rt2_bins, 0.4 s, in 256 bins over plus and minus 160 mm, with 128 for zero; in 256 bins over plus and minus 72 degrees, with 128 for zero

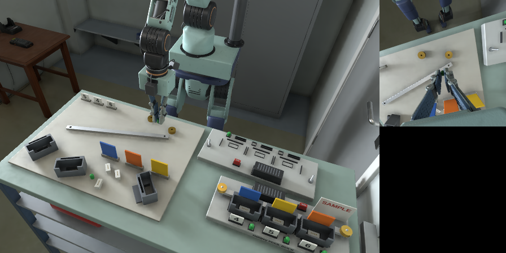R 434 -9 978, 0 -1 -100, 6 100 -1, 10. Base. Camera 1070 285 1616, -69 -20 -70, -32 95 5

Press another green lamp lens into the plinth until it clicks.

0 117 201 128 128 128 127 255 128 128 128
